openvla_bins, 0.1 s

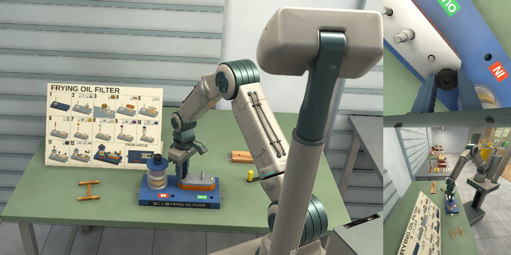R -34 165 1554, -4 85 53, -58 42 -70, 27. Base. Camera 1060, 4 -84 -54

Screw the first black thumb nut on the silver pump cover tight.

128 128 128 128 129 128 99 128 128 128
